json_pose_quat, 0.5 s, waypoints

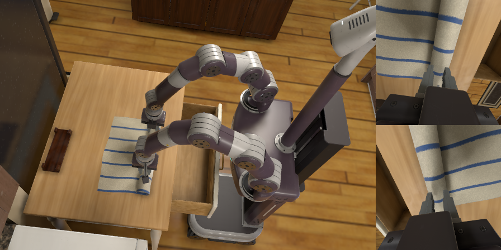R 479 -62 953, 1 1 -100, 100 -2 1, 22. L 484 134 953, 1 -1 -100, -100 2 -1, 22. Base. Camera 393 644 2235, -4 -50 -86, -99 -9 10
{"right": {"position": [0.479, -0.062, 0.953], "rotation": [0.000, -0.715, -0.699, -0.006], "gripper": 0.022}, "left": {"position": [0.484, 0.134, 0.953], "rotation": [0.002, -0.701, 0.713, -0.007], "gripper": 0.022}, "base": [0.000, 0.000, 0.000]}

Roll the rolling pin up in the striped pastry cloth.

{"right": {"position": [0.461, -0.061, 0.936], "rotation": [0.002, -0.715, -0.699, -0.004]}, "left": {"position": [0.466, 0.134, 0.936], "rotation": [0.000, -0.701, 0.714, -0.004]}}
